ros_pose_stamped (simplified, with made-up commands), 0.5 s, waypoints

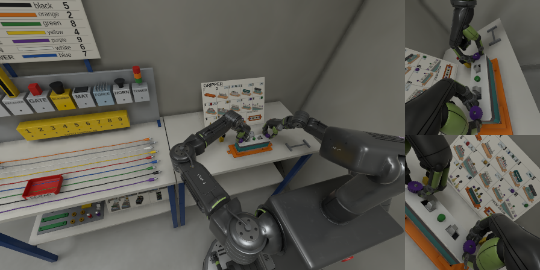R 516 -221 94, -1 -1 -100, 97 23 -1, 19, tips 16 30 124, 23 65 125, 6 64 125, -10 40 62, -21 40 55. L 519 -49 95, 0 1 -100, -40 92 1, 20, tips 14 -28 124, 23 -63 125, 7 -63 125, -10 -40 61, -21 -40 55. Base. Camera -40 387 815, 65 -24 -72, -29 -96 7
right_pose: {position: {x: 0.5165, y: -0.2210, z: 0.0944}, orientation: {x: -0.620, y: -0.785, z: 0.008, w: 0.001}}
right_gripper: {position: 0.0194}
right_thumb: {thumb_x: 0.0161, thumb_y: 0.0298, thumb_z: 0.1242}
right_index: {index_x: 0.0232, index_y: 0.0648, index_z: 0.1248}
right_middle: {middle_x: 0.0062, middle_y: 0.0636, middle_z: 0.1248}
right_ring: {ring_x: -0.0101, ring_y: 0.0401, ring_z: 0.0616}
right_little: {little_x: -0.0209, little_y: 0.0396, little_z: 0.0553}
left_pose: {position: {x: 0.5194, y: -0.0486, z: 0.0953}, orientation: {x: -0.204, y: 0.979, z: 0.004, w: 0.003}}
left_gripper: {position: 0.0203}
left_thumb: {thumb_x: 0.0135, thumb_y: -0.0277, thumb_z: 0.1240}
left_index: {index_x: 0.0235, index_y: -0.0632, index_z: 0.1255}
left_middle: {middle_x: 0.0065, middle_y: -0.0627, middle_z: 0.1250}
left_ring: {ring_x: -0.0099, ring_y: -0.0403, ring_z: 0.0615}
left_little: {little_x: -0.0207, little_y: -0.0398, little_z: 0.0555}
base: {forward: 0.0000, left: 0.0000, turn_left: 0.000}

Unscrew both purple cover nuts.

right_pose: {position: {x: 0.5169, y: -0.2206, z: 0.0941}, orientation: {x: -0.242, y: -0.970, z: 0.003, w: 0.007}}
right_gripper: {position: 0.0046}
right_thumb: {thumb_x: 0.0151, thumb_y: 0.0428, thumb_z: 0.1212}
right_index: {index_x: 0.0225, index_y: 0.0597, index_z: 0.1232}
right_middle: {middle_x: 0.0062, middle_y: 0.0579, middle_z: 0.1229}
right_ring: {ring_x: -0.0100, ring_y: 0.0410, ring_z: 0.0572}
right_little: {little_x: -0.0209, little_y: 0.0397, little_z: 0.0521}
left_pose: {position: {x: 0.5197, y: -0.0488, z: 0.0962}, orientation: {x: -0.588, y: 0.809, z: -0.001, w: 0.006}}
left_gripper: {position: 0.0047}
left_thumb: {thumb_x: 0.0176, thumb_y: -0.0389, thumb_z: 0.1210}
left_index: {index_x: 0.0225, index_y: -0.0564, index_z: 0.1235}
left_middle: {middle_x: 0.0064, middle_y: -0.0570, middle_z: 0.1233}
left_ring: {ring_x: -0.0098, ring_y: -0.0411, ring_z: 0.0572}
left_little: {little_x: -0.0210, little_y: -0.0405, little_z: 0.0525}
